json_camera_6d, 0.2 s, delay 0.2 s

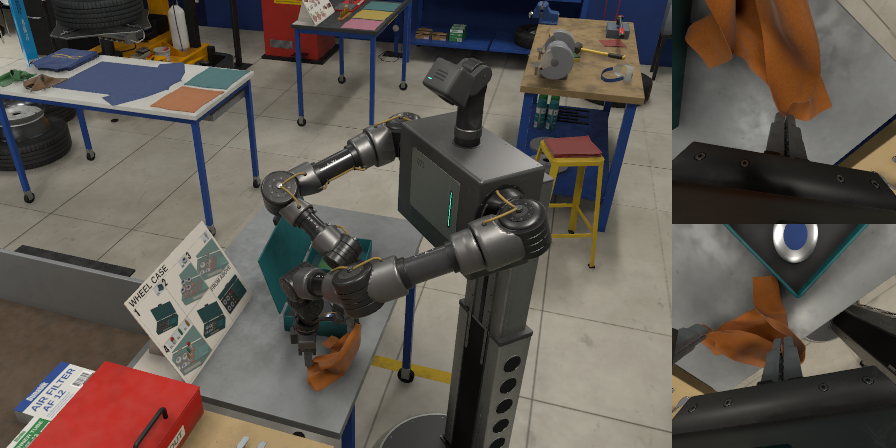R 46 296 1803, 1 84 54, 72 -38 58, 3. L -76 379 1766, 1 84 54, 3 54 -84, 2. Base. Camera 2168, -2 -84 -54
{"right": {"position": [0.046, 0.296, 1.803], "rotation": [-0.693, -0.381, 0.612, 0.721, -0.381, 0.579], "gripper": 0.003}, "left": {"position": [-0.076, 0.379, 1.766], "rotation": [1.000, -0.024, 0.016, 0.026, 0.543, -0.839], "gripper": 0.002}, "base": [0.000, 0.000, 0.000]}

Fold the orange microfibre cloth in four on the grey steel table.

{"right": {"position": [0.045, 0.292, 1.799], "rotation": [-0.705, -0.375, 0.602, 0.709, -0.388, 0.589], "gripper": 0.000}, "left": {"position": [-0.079, 0.372, 1.759], "rotation": [0.999, -0.040, 0.036, 0.052, 0.542, -0.839], "gripper": 0.006}, "base": [0.000, 0.000, 0.000]}
